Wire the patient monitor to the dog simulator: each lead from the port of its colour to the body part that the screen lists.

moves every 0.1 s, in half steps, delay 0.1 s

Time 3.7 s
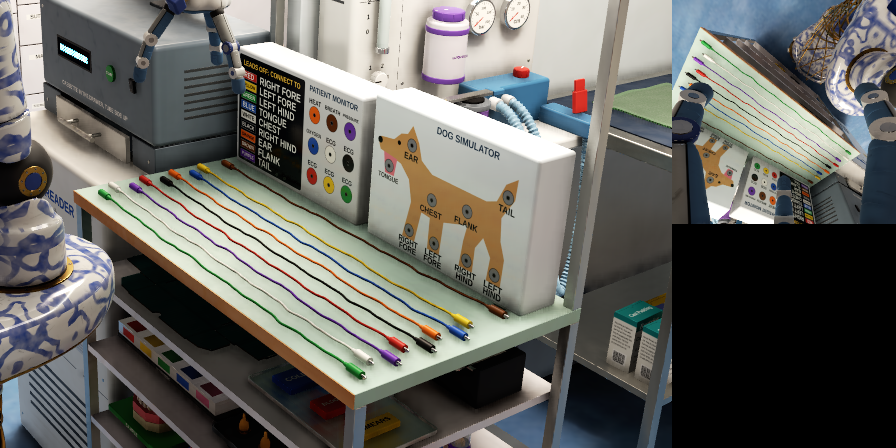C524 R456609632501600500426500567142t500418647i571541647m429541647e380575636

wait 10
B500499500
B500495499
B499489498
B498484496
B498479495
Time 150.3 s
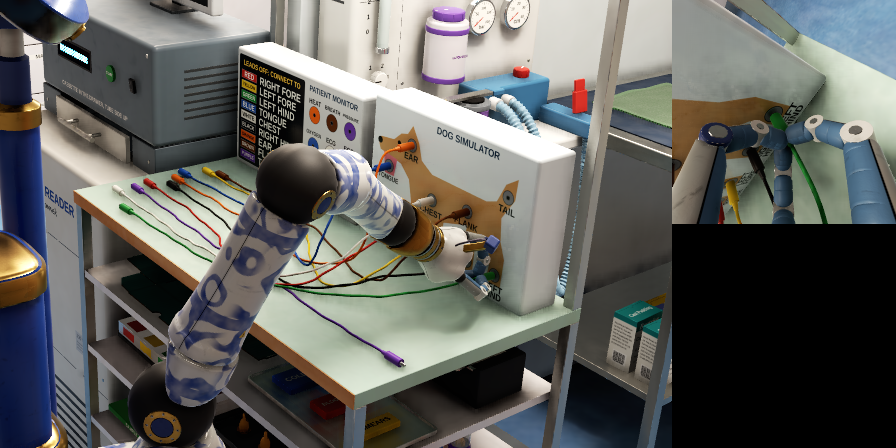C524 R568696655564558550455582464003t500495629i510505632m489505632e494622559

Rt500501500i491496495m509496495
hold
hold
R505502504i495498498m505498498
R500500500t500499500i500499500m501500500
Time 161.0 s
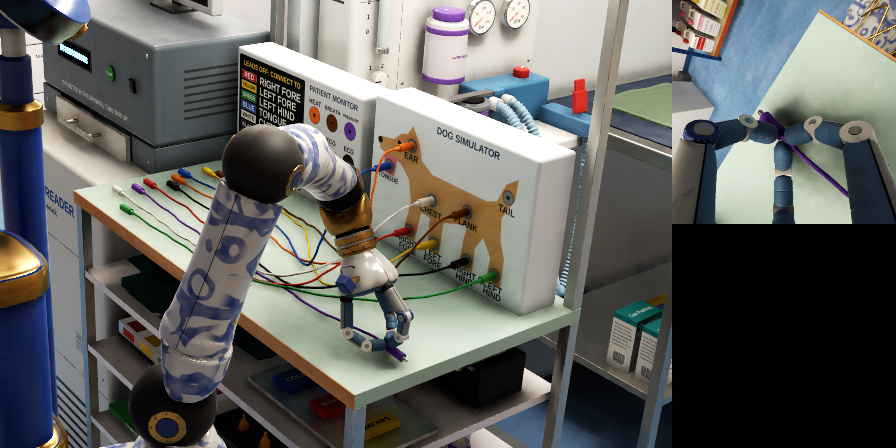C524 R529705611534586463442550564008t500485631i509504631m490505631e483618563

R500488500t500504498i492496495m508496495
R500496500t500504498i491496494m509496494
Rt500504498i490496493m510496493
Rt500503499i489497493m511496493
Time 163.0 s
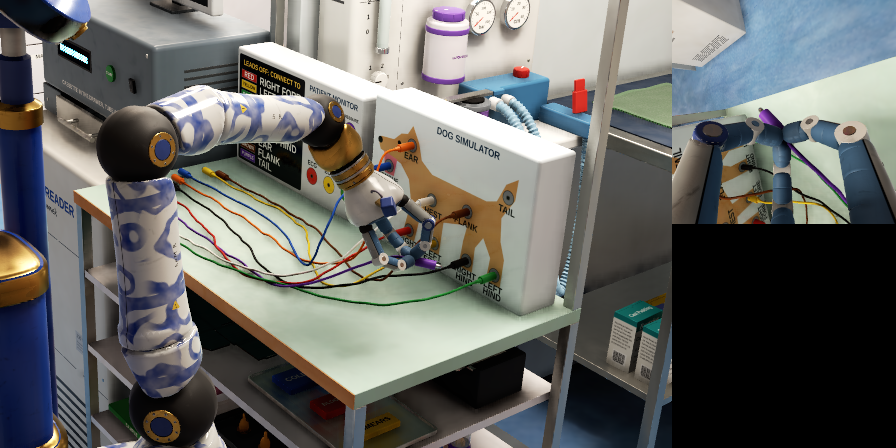C524 R537673622559580494421560515003t500490631i508502634m491503634e446615564

R534458543500466493500t500499501
R538464545500466493500e531496500
R541470547500466493500m504500498
R546480547500466493500i496500498
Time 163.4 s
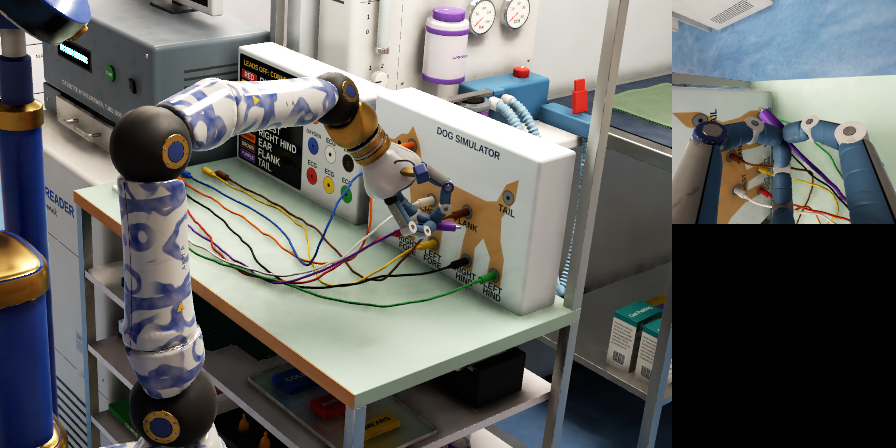C524 R544663632563577510423563494003t500490631i508503634m491503634e451614564

R547490546500466493500t500499501
R548498543500466493500
R544504536500466493500
R538508531500466493500
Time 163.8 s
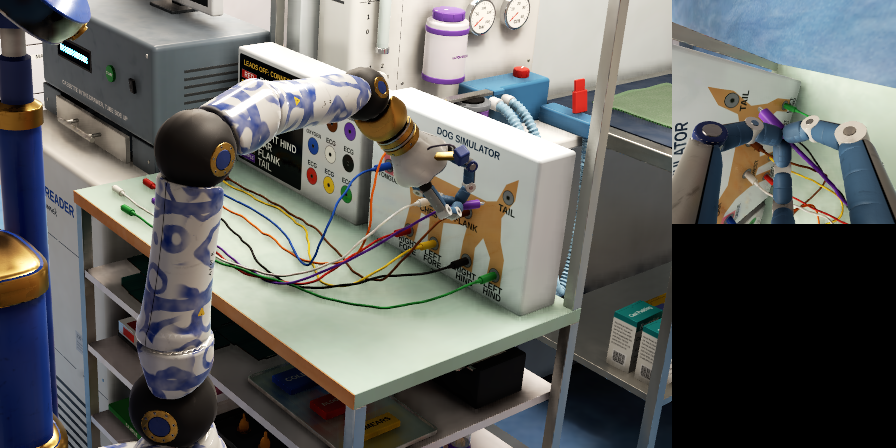C524 R555660642562574526430567474003t500490632i508503634m491503634e466614562

R531508528500470493500
R527508521501476494500
R521506515501486497500
R514504510500494500500
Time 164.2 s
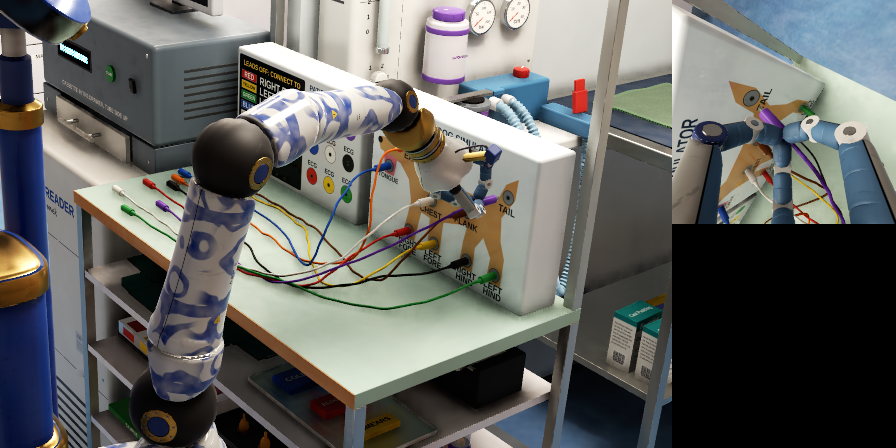C524 R562662648558571539441570460003t500490632i508503634m491503634e476616559

R506502506
R501500502
R500500500502500499500
hold
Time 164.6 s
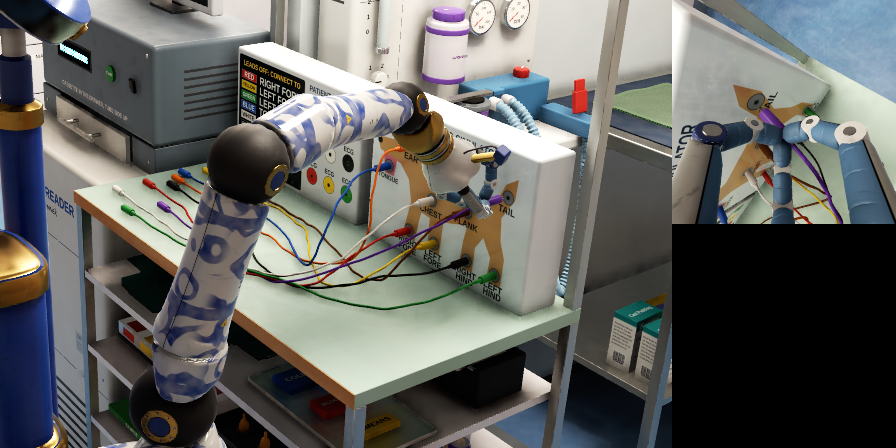C524 R564662650557572541442570458003t500490632i508503634m491503634e480617559

hold
R504500502497498502500
R507500503494494506500
R508500505495494508500
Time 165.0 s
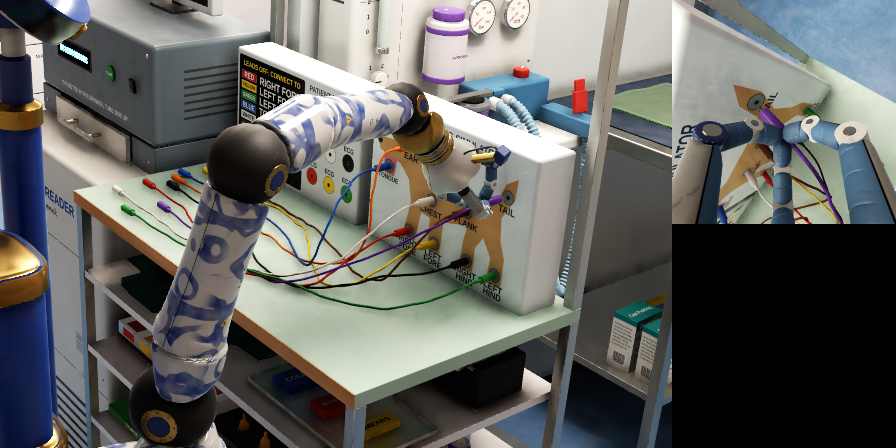C524 R564662650557571541442570458003t500490632i508503634m491503634e481617559

R508498505497494507500
R509498506
R508500505
R505500504
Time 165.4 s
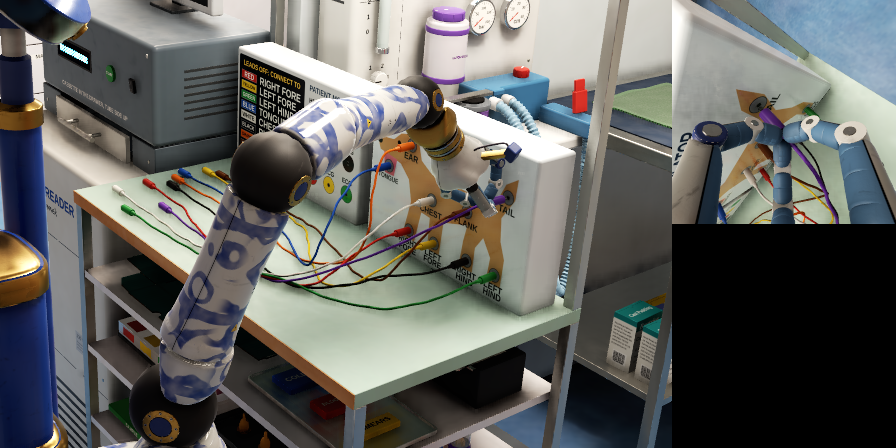C524 R566662651551575541441566453003t500490632i508503634m491503634e487619559

R505500504
R507500503
R508500502
R507502503
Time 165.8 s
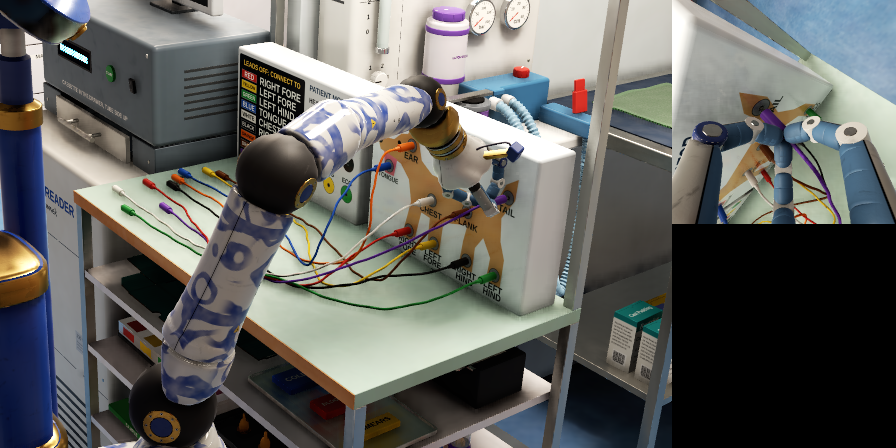C524 R567662652551575541441566453004t500490632i508504635m491505634e488619559

R504504507
R503500508
R504496507
R505498504t500501501i500500498m501499498
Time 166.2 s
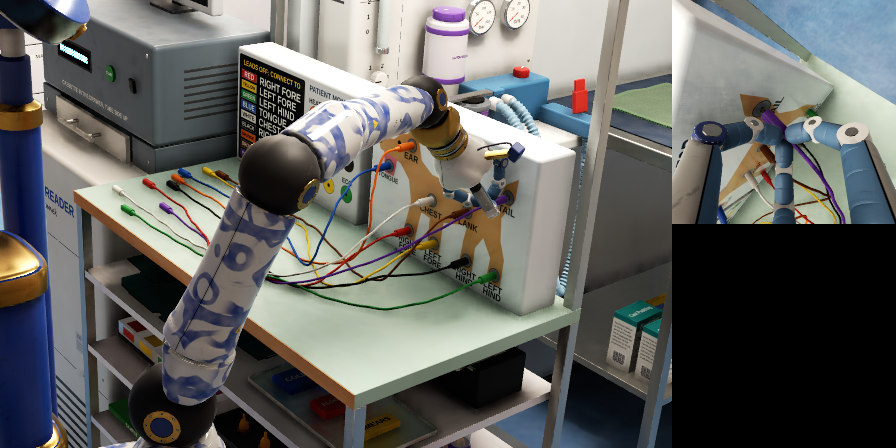C524 R567663652552575541441566453006t500489632i509505635m490506635e489620559

Rm501499497
R506502501i500499497
Rm502499497
Rm503499497
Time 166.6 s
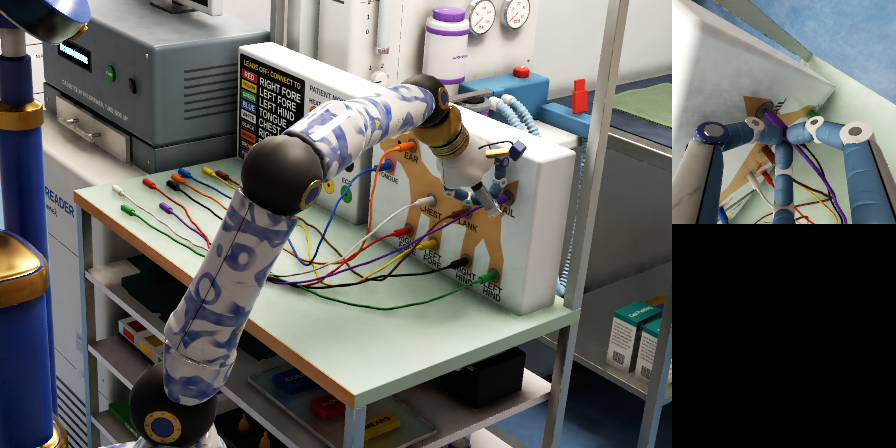C524 R568662653552575541441566453007t500490633i510506633m489506634e490620560

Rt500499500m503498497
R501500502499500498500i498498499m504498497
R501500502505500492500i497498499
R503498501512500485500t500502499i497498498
